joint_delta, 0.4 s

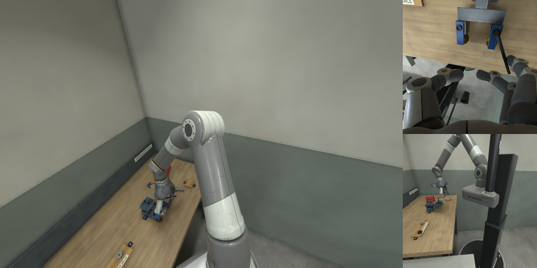R joints 15 36 29 116 -30 55 56, 461 93 161, -26 5 -97, 65 -73 -21, 26, tips 0 -25 156, 30 86 176, 0 24 161, -30 126 155. Torso joints 899. Base. Camera 19 115 937, 73 -39 -56, -47 -88 0

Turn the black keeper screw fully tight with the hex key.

R487479507543518475532501t500499502i500489503m500500500 B500500500
